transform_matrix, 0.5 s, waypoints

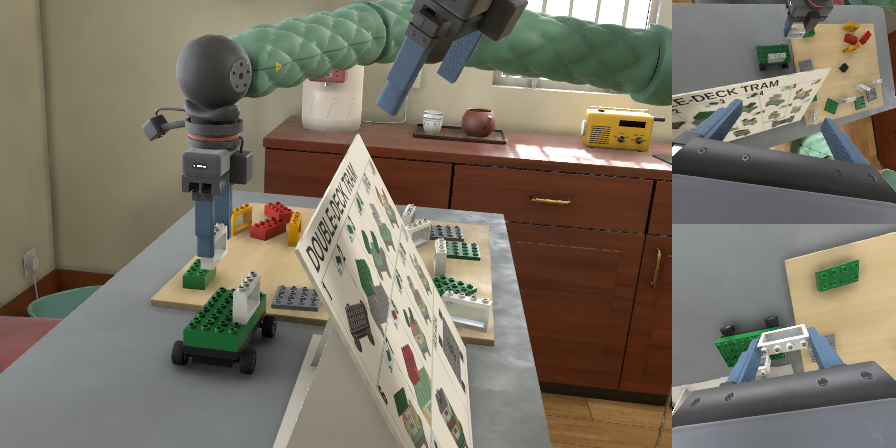R 978 71 115, -1 0 -100, -31 -95 0, 63. L 789 306 348, 26 -43 -87, -67 -73 16, 110. Base. Camera 996 1032 440, -17 -94 -30, -99 16 5
right matrix: 0.951 -0.309 -0.007 0.978 -0.309 -0.951 -0.001 0.071 -0.006 0.004 -1.000 0.115; gripper: 0.063
left matrix: 0.701 -0.666 0.257 0.789 -0.537 -0.729 -0.425 0.306 0.470 0.160 -0.868 0.348; gripper: 0.110
base: 0.000 0.000 0.000

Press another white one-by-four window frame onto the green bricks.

right matrix: 0.943 -0.333 -0.003 0.986 -0.333 -0.943 0.000 0.145 -0.003 0.001 -1.000 0.099; gripper: 0.050
left matrix: 0.700 -0.666 0.257 0.789 -0.537 -0.729 -0.425 0.306 0.471 0.160 -0.868 0.349
